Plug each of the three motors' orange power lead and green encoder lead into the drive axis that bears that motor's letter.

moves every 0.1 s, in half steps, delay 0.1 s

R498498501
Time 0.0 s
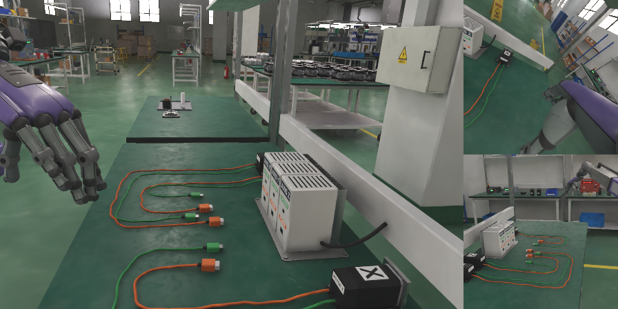C519 R449541341500600500596500474093t515490622i521603619m504605623r487605619l472601598e403499360

B500505500
B501517500
B503533500
B504546500
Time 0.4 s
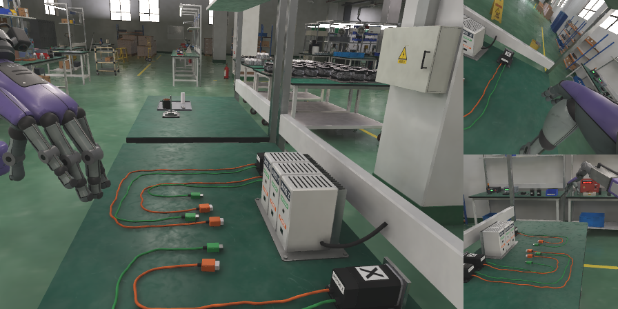C519 R450541344500600500596500474093t515490622i521603619m504605623r487605619l472601598e404499363

B504553500
B504552500
B503546500
B502533500
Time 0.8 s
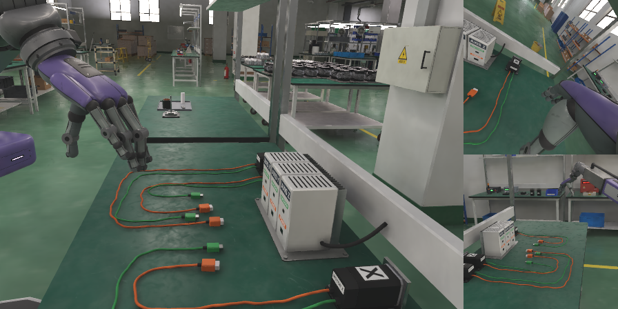C519 R459541368500600500596500474093t515490622i521603619m504605623r487605619l472601598e413499387

B501515500
hold
hold
hold
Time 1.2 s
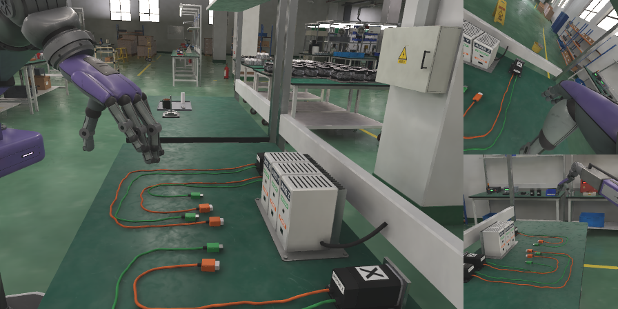C519 R460541371500600500596500474093t515490622i521603619m504605623r487605619l472601598e414499390

hold
hold
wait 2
Ri499500500m500497500
Ri498500500m500484501r500487503l500496502
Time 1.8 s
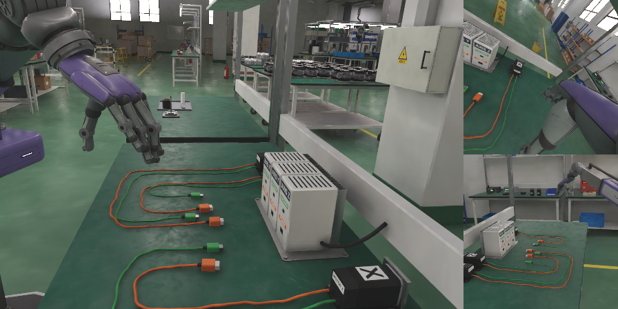C519 R460541371500600500596500474093t515490622i521603619m504604623r487605619l472601598e414499391

Ri496500500m500453490r500461499l501477507
Ri495500500m501443474r502436478l506450499
Rm503452465r503444462l509442479
Rr503467461l508456468
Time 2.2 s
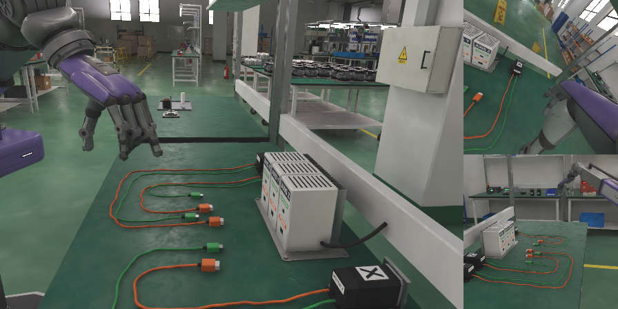C519 R460541371500600500596500474073t515490622i517603619m505552608r489552611l475565604e414499391

Rr501489480l505480475
Rm500497495r501498495l502495490
Rt500501500i500499500r501498495l502498493
R501506510501506498500t500505500i500496501
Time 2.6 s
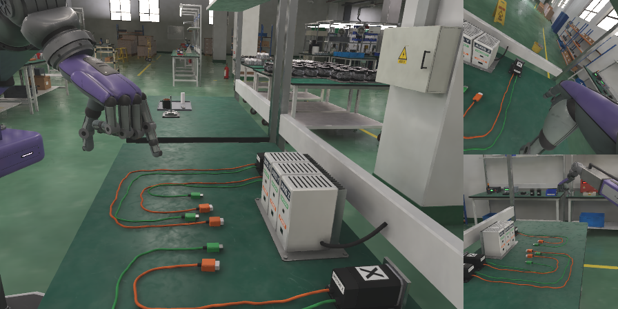C519 R460541371500600500596500474065t515490622i515603619m506537588r491533583l480534575e414499391

R504516526503512495500t500508500i500493502r500499496
R508532546505520490500t500510500i500491503l501500499
R510542562506528486500t500511500
R513550571507534483500t500511500i500494501
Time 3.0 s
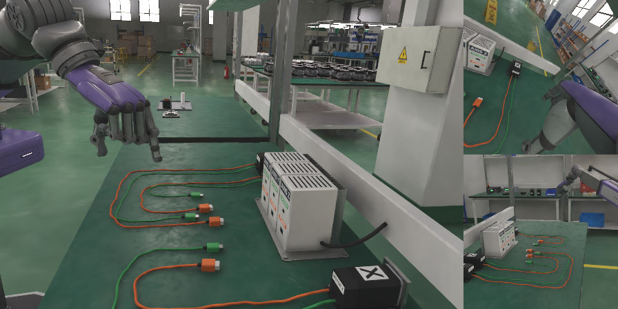C519 R461545377504600502593497464051t515499622i516595621m506536587r491531578l482532570e414503396

R512550574509534483500t500511500i500493501
R512552574510534484500t500509500i500492501
R514552573510534484500t500507500i500492501
R514552573508534485500t500505500i499491501
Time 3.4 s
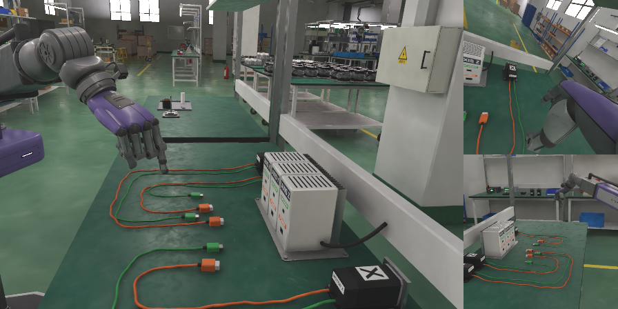C519 R465557394518598506580489440033t515513622i516585623m506536587r491531578l482532570e411518417

R515552575507536483500t500504500i499491501
R514550573507534483500t500504500
R514552573509534483500t500505500i500496500
R514552573509534483500t500506500i500496500
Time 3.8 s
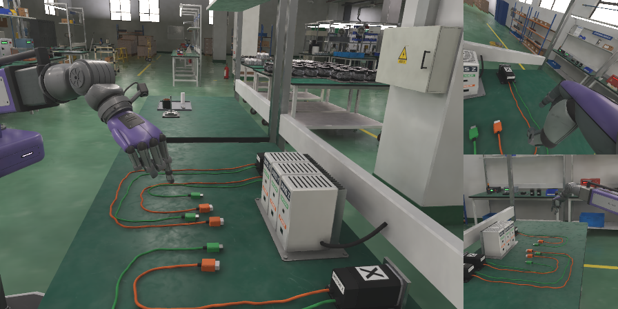C519 R468566407529596506564485425024t515517622i515577623m506536587r491531578l482532570e411526431

R512552574510536484500t500502499i501488499m500500499r500500499
R512552574510536484500t500495500i500497500m500500499
R514552573510534484500t500497500m501500500
R516552573509534483500t500502500m500500501
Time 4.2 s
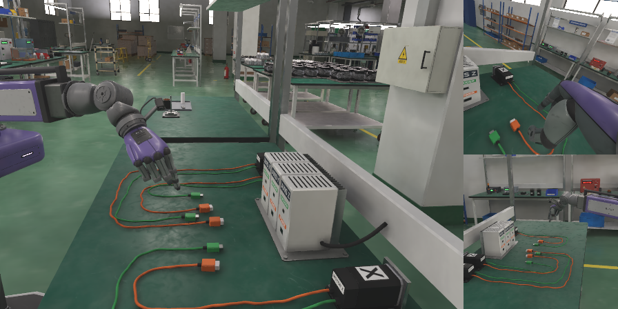C519 R471577421541591503542485411020t515518622i515570623m506536586r491531578l482532570e411538448

R514552573509534483500t500505500
R515552575510534484500
R515552575510534484500
R515556577510536484500
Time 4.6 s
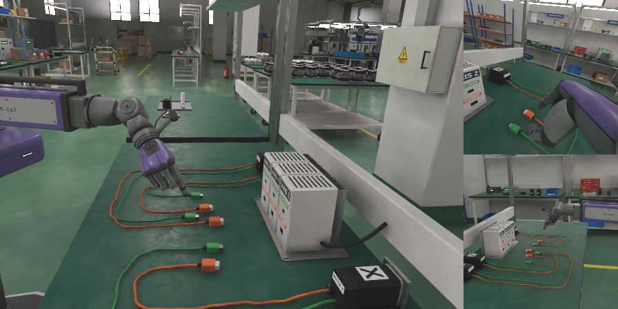C519 R475589438552585497516487402017t515522622i515572623m506536587r491531578l482532570e416551469

R516556579510536484500
R515554577510534484500
R513554576510534484500
R510550568510532484500
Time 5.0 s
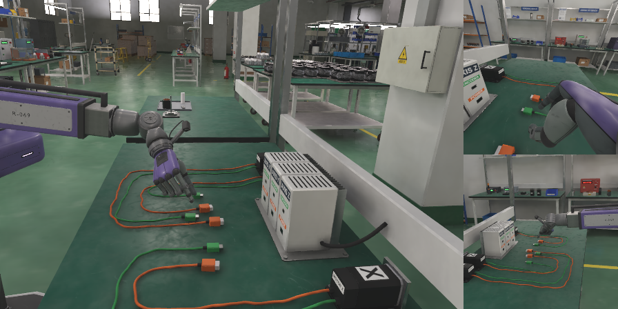C519 R478600454559580489490493401017t515522622i515572623m506536587r491531578l482532570e423561485

R510544560510530484500
R507534544507524489500
R502522529505516494500
R502514512503508497500
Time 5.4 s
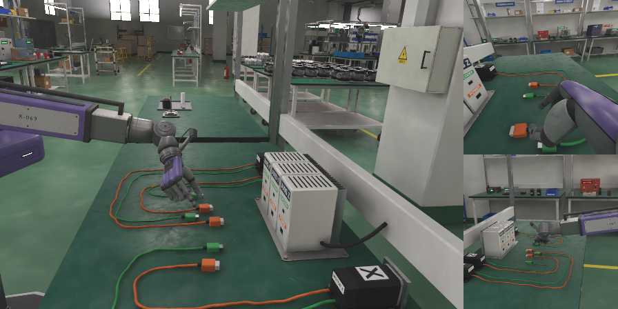C519 R480607463563575482474498403017t515522622i515572623m506536587r491531578l482532570e427567495

R502512499
R502510493
R502508493
hold
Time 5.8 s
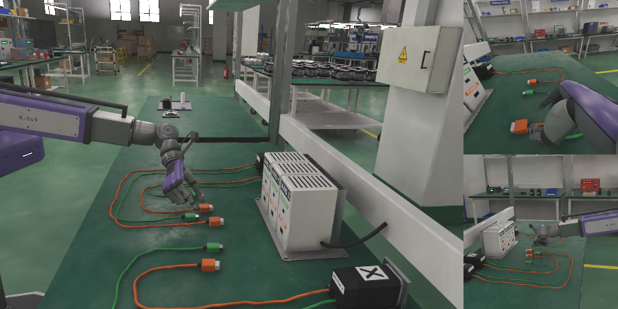C519 R480609463564575481472500404017t515522622i515572623m506536587r491531578l482532570e429569496

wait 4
R497498497
hold
hold
R498498499
hold
hold
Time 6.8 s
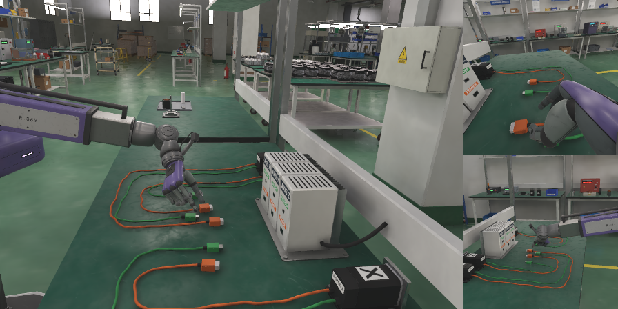C519 R480610463563575481472500404017t515522622i515572623m506536587r491531578l482532570e429570496

R508508498
R520520498500502500500
R531536499
R535542500
R527542498
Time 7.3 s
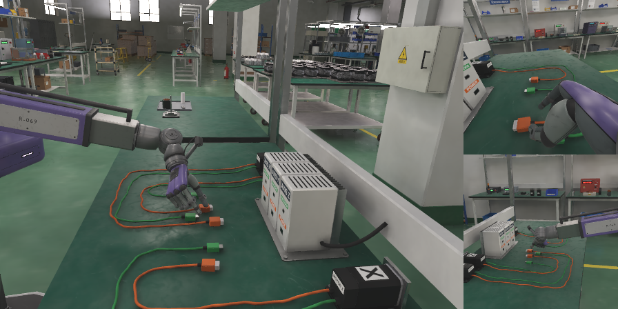C519 R485615463563575481471500404017t515522622i515572623m506536587r491531578l482532570e435575496

R516536499
R506524500
R502512499
hold
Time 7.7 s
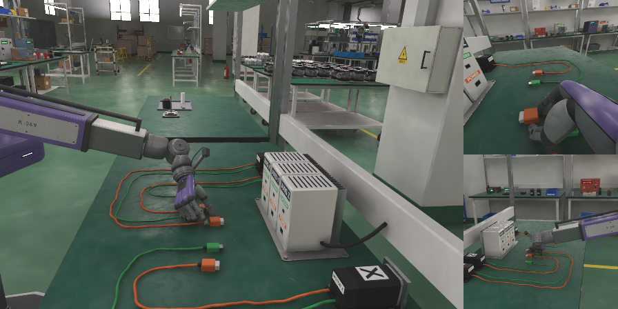C519 R488621463563575481471499404017t515522622i515572623m506536587r491531578l482532570e438580496

hold
Rl499500502
Rt500501500i500494500
Rt500505500i501491499l500500501
Ri501492499l500500501
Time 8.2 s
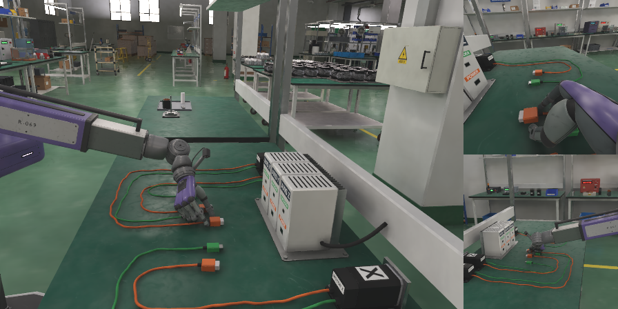C519 R488621463562576481472499404015t515523622i515569623m506536587r491531578l482532570e438580496

Rt500505500
Rt500504500i500499500
Rt500504500i500501500
Rt500505500
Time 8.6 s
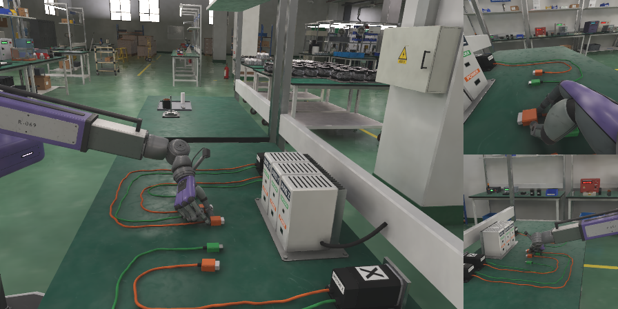C519 R488621463563576481472499404006t515529622i516564622m506536587r491531578l483532570e438580496

Rt500505500i500499500
Rt500505500i500501500
Rt500500499
Rt500504499m500500499
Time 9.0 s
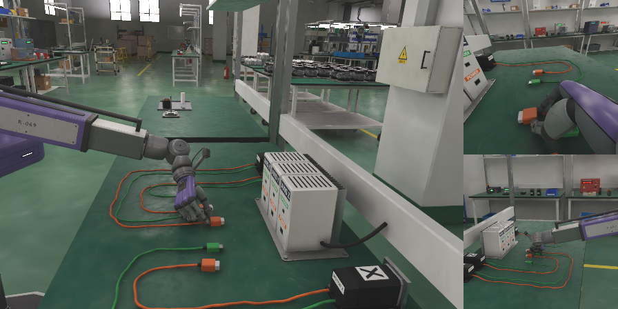C519 R488621463563576481472499404003t515532623i516565623m506536587r491531578l483532570e438580496

Rt500508497i500495499m500499497r500499496l500500498
Rt501511496i501491498m500498496l501499496
Rm500498496r500499496
Ri501492499m500498496r500499496l501499496
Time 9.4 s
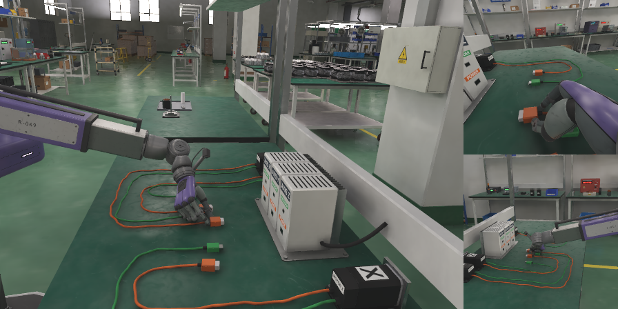C519 R488622463563576481472499404000t515535621i516565622m506535585r491531576l483532567e438580496

Rm501498496r500499496l501499496
Rm501499496r500499496l501499496
Rt501510497i501490498m500499496r500499496l501499496
Rm500499496r500499496
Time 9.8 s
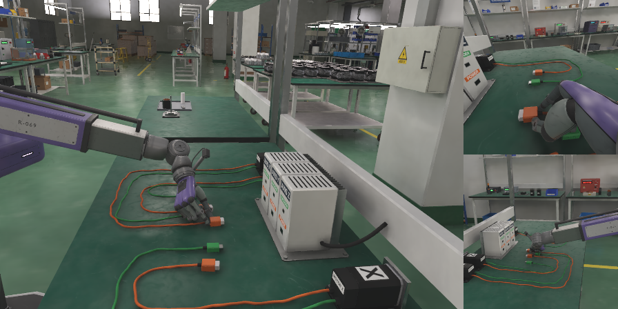C519 R488622463563575481471499404000t516535621i516565623m507533580r492530572l484530562e438580496

Rm500499496r500499496l500500498
R501490498m500499496r500499496
R504474499m500499496r500499496l500501499
R522462497t500509498i501492499m500500496r500500496l500501499
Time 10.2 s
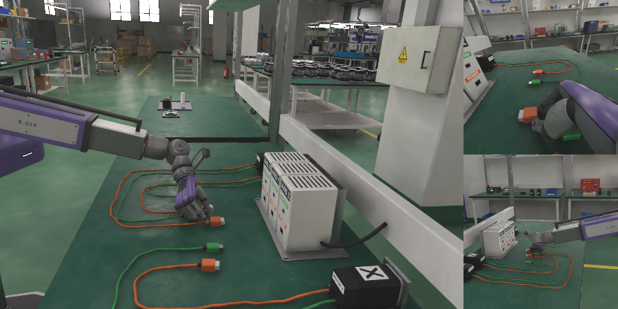C519 R489620463563575481471500404000t516535621i515565623m507532574r492528568l484530558e438579496

R553456494500498500500t500505499i501495499l500501500
R581464492500494500500i501496499m500501501r500501499l500500503
R594478492501494502500t500506498i501495499m500501503r500501501l500500504
R586490493502494501500t500508498i500494499l500500504
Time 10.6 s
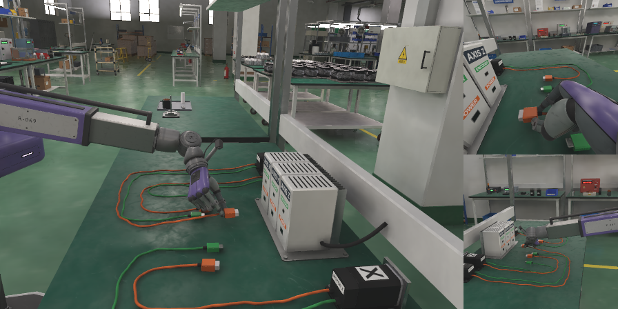C519 R500614462563576482474499404000t515535622i516565623m507532573r492529566l483531558e447574496

R568496496i501492498r500501499l500500502
R549498497499496498500t500509497i501491498m500500499r500500497l501500500
R535498500i501492498m500500498l501500499
R529500499t500505498i500495499m500500499r499500498l501500501
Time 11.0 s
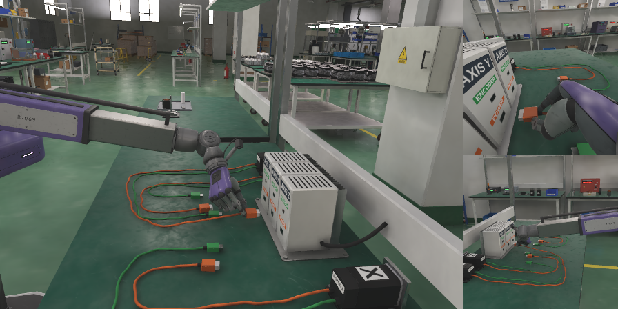C519 R514613462563576484476500403000t515536622i515565622m507533574r492529567l483531559e462573495

R525500501m500500502r499500500l500500503
R520500502m500500503r499500501
R511498501i501495499m500500503r500500501l500500503
hold
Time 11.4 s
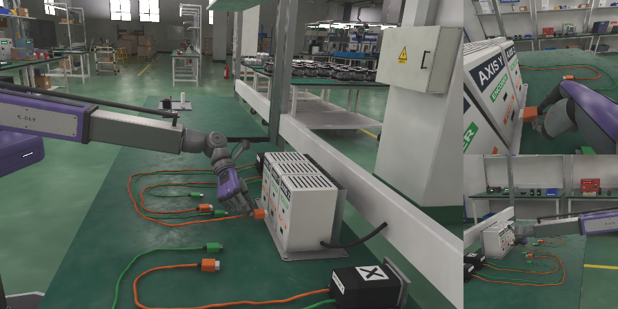C519 R519614462563576484476500403000t515536622i515566622m507533576r492529568l483531561e466574495

hold
hold
R502498501498500501500
R507498502496500499500
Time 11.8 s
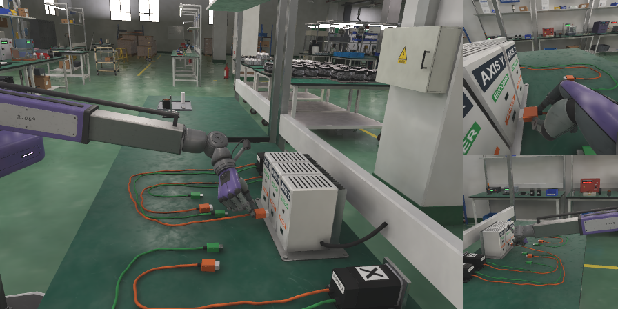C519 R519614462563576484476500403000t515536622i516566622m507533577r492529569l483531562e466574495

R509498501
R508498500
R508498500
R508496500500502500500
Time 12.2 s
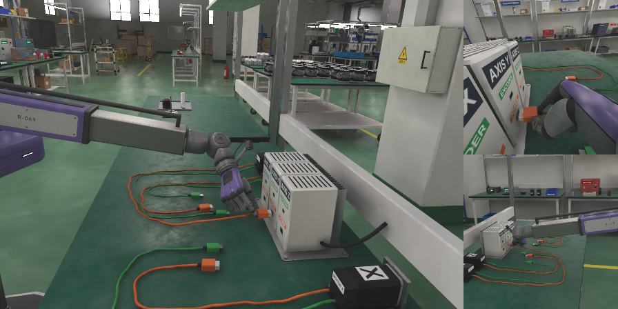C519 R521614463563575483476498403000t515536622i516566622m507533577r492529569l483531562e469575496

R508496500501506502500
R509496501499510502500
R509496503499508502500t501506498i501494499m500500501l501501502
R509496503499506504500t501506498i501492499m499500500l501501501
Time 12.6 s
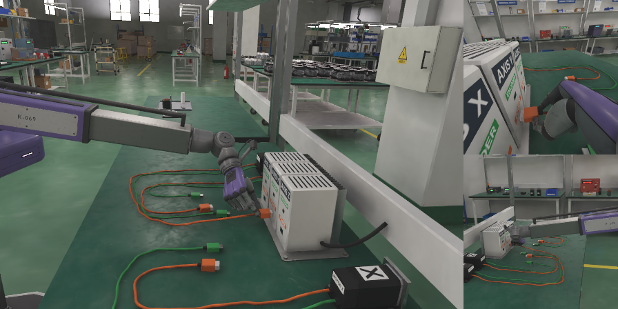C519 R523614463562576479472497404000t514536621i515567622m507533577r492529569l483531562e472574497

R509496503t501507498i501490499m500500498r500500498l501500500
R509498501t502507498i502488498m500500497r500500497l501500498
Ri502486498m500499496r500500496l501500497
Rt503508497i502485497m500499496r500500496
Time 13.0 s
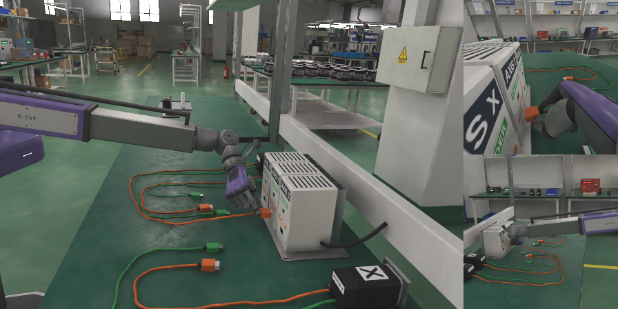C519 R524613463560577478470496405000t513539621i515569623m507533575r492529567l483531560e475574499

Rm500500496r500500496l501500498
R504502501m500500497
hold
R507500502
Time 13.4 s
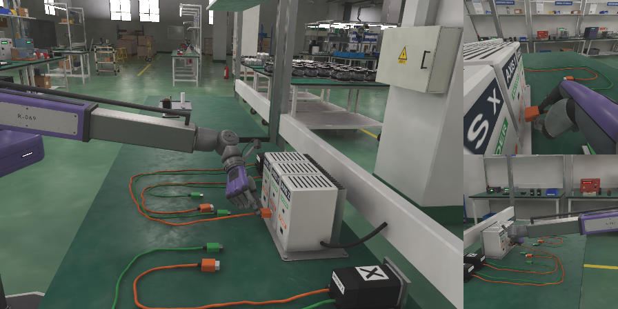C519 R524613464560577478470496405000t513539621i515568623m507533571r493529565l483531557e475574499

R514500504502494499500
R517502507502492499500
R520502511
R522504512m500500499r499500498
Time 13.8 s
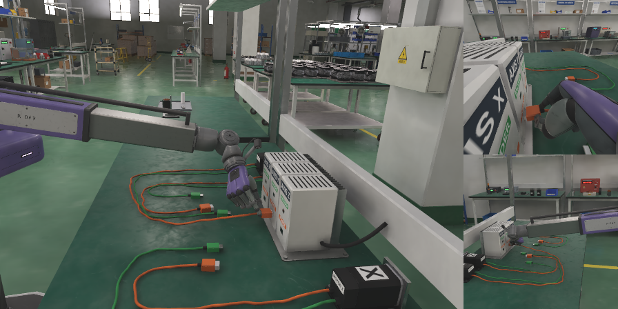C519 R524613464560577479471496404000t514542620i514572623m507533571r493529565l483531557e475574499

R522504512t502503499
R522504510
R522504510t501498501i503480498m500500501r499500499
Rm500500503r499501500l500500503
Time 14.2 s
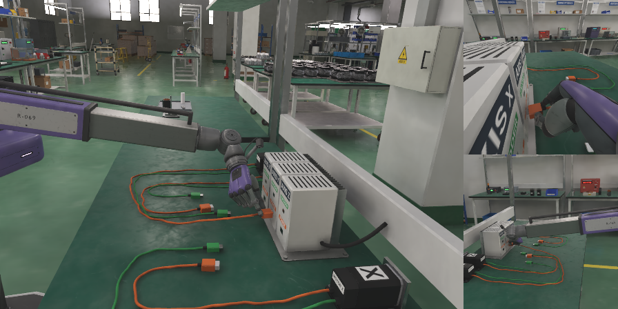C519 R526613465560577479471496404000t516546618i513578623m507533570r492529564l483531557e477574500

Ri503478498m500500504r500501501
R512504505t500501500i503476498
R506502505t500502499i504475497m500500501r500500499l501500501
R502502499t500503499m500500499r500500498l501500499
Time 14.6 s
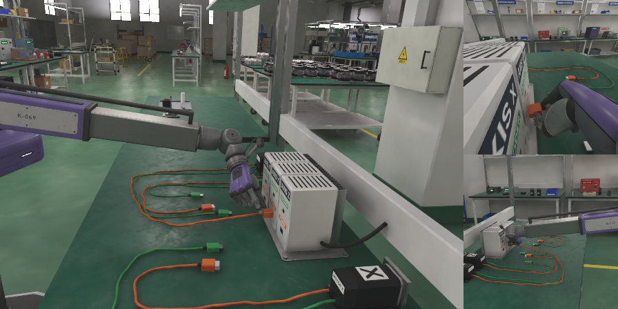C519 R526613466560577479471496404000t516544619i514577623m507533573r492530566l482531559e477574501

R498504492t500502499i503477497m500500498r500499497
R495504489m500500498l501500499
R492502488t500503499i503481498
R490500488i503482497m500500499
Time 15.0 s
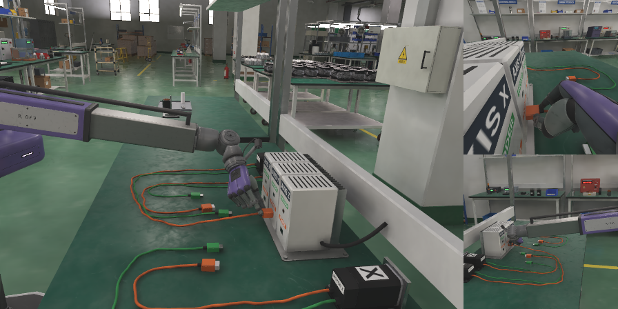C519 R525613464560577480472497404000t517541620i515569623m507533571r492529564l483530557e475574499

R491500490500498500500l501501500
hold
R494500495
hold
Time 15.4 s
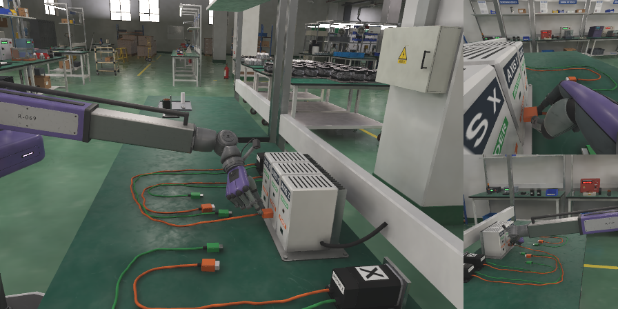C519 R524613464560577480473497404000t517537622i516565623m507533570r493529564l483531557e474574498

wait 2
Rt499508497i501492499m500500501r499500500l500500501
Rt499502498i500497499m500502505r499501506l501499505
Rt498494499i499502500m500501509r499502512l500501508
Rt498492500i499504500m499502513l500501508
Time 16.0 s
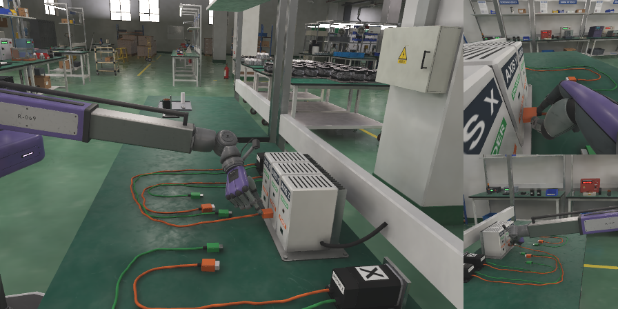C519 R524613463560577480473497404000t517535622i516563622m507533573r492529567l483530560e473574497

Rt498492501i499505501m499503512l500501505
Rt499496501i499504501r500501504l500501506
Rl500501505
Ri499500500
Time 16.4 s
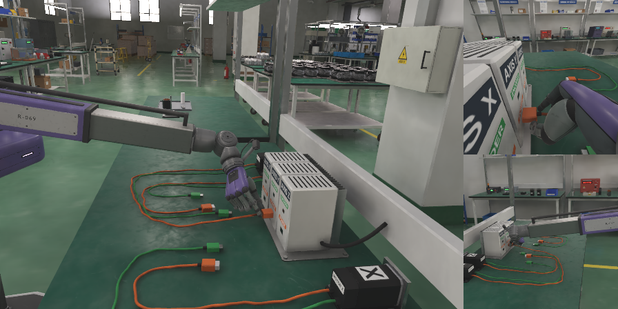C519 R524614463560577480473497404009t515528622i515568623m506536586r492531577l482532568e473574497

R489488499t500498500i500501500
R475474499t500496500i500503500
R450462507500502500500l500500501
R422462518502506501500
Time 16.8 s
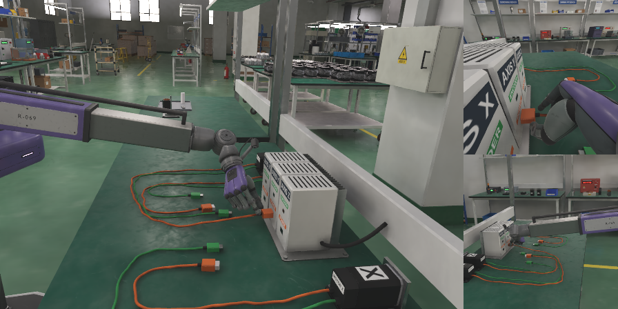C519 R521611463560577480473497404013t515525622i515570623m506537587r492531578l482532570e469570498

R401472530504508505500
R393488539506510505500
R396504544506510505500
R402516542506512506500
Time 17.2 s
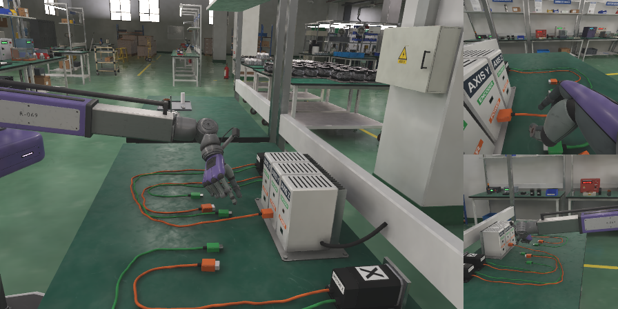C519 R504606468558579479469498405015t515524622i515571623m506537587r492531578l482532570e456566502

R419520537504510507500
R445518525504508505500
R471516513
R489516499
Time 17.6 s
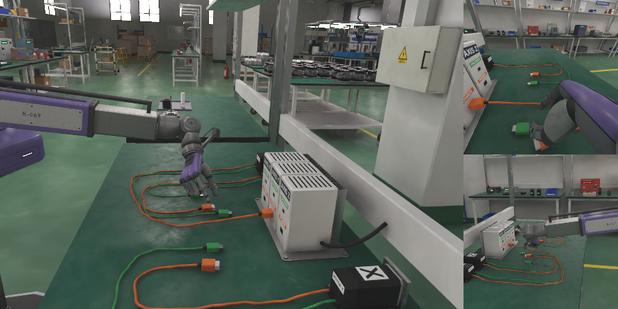C519 R488610476554581478463500407015t515524622i515571623m506537587r492531578l482532570e444568508

R498514494501502502500
R500510494
R499504496
hold
